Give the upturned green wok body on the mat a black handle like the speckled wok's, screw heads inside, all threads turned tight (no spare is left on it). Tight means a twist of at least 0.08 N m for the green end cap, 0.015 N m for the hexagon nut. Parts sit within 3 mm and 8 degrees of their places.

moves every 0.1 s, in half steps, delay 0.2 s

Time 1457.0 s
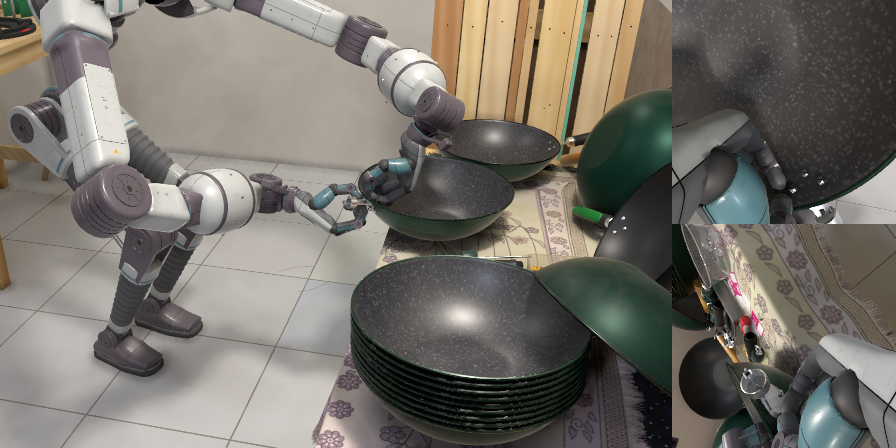C528 R521678624589455503540576449000t525549631i528567634m509556598e398650557 L521675624411539477473414458000t524456633i527427635m509445593e520614732

Rt499495501
Ri500502501
Rt498499500i501501501
Rt501500500i499500500
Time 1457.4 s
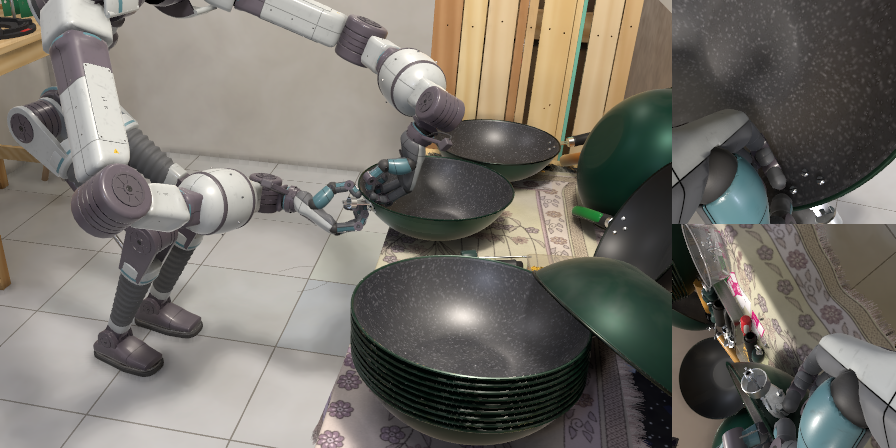C528 R521678624589455503540576449002t525542632i527573634m509556598e398650557 L521675624411539477473414458000t524456633i527427635m509445593e520614732

Rt500500501i499501500m500500498
Rt499500501i499502501m500499495
Rm500499497
Rt498497501i499504502m500499497
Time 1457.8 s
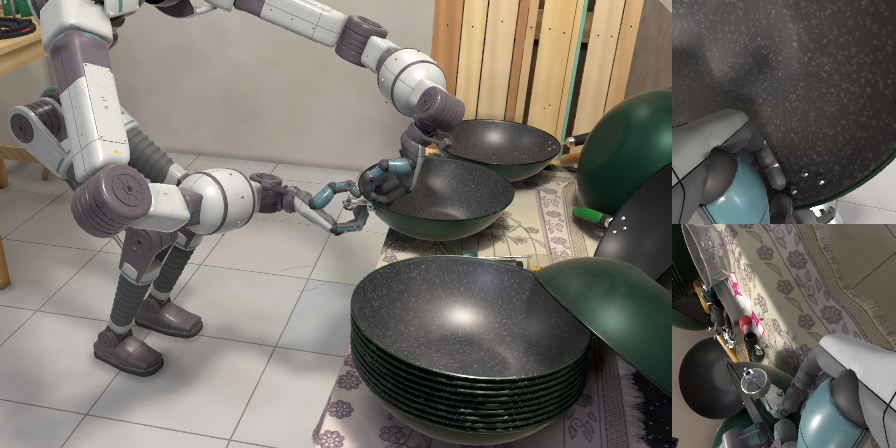C528 R521678624589455503540576449002t525542633i527574634m509555595e398650557 L521675624411539477473414458000t524456633i527427635m509445593e520614732

R502498502i499504502
Ri499505502
R504498501t500498500
hold
